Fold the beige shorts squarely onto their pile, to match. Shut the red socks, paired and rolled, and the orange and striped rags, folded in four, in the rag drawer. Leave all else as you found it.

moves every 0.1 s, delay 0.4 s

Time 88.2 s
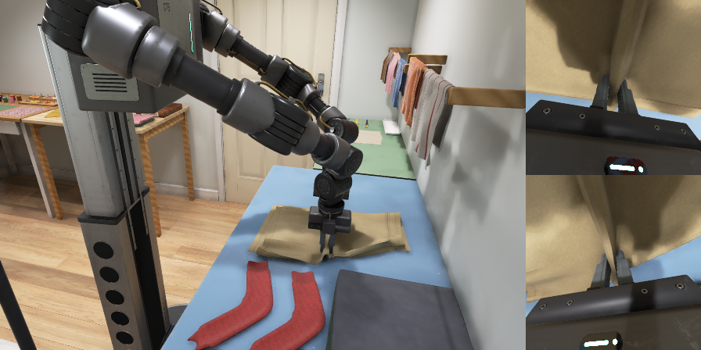C526 R545655442500600500598500478009e507552408 L555655486500600500402500522011e525553529

R500500500499500500495 L501502501500500500494
R501501500
hold
hold
hold
hold
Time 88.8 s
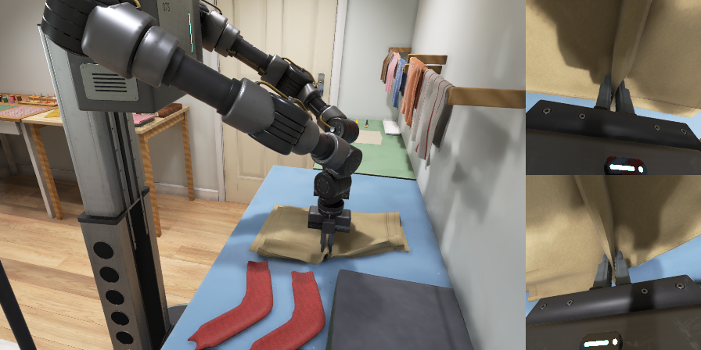C526 R545655442500600500598500478007e507552409 L555655486500600500402500522009e525553529

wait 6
R500501500500500500510 L500503501500500500510
L500503501500500500509
hold
hold
R500500500 L501501501500500499497
hold
L500501501
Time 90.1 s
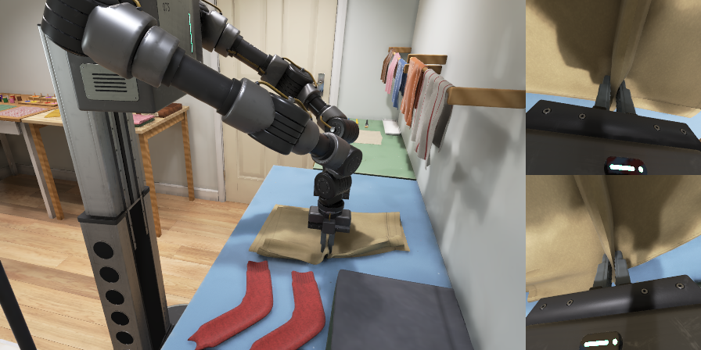C526 R545655442500600500598500478007e507552409 L555655486500600500402500522018e525553529

hold
hold
hold
L500501501500499500503
hold
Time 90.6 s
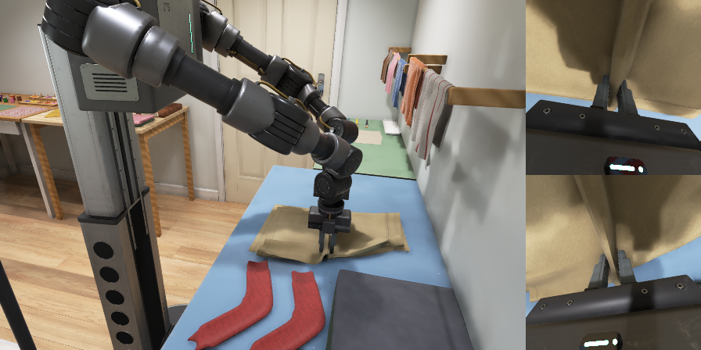C526 R545655441500600500598500478017e507552409 L555655486500600499402501522015e525553529

hold
hold
L500501500501500500497
hold
hold
hold
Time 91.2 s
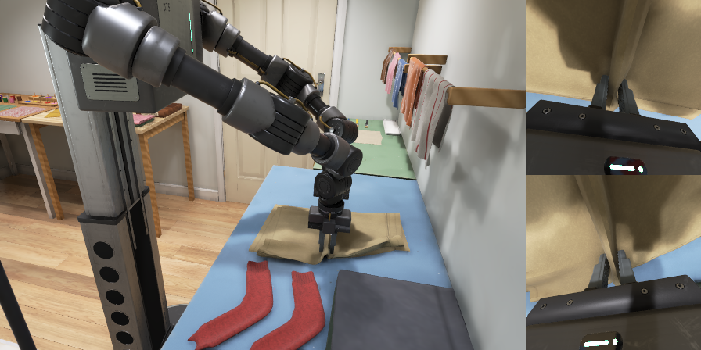C526 R545655442500600500598500478017e507552409 L555655486500600499402501521018e525553529

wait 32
R500501500500500500509 L501501501500500500511
hold
hold
hold
R500500500500500500509 L500501500500500500509
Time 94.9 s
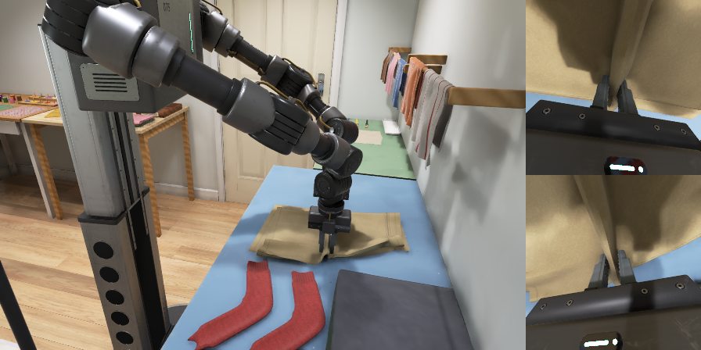C526 R545655442500600500598500478017e507552409 L555655486500600500402500521015e525553529

hold
R500501500500500500510 L500501500500500500510
R500501500
R500501500500500501509 L500501501500500500509
hold
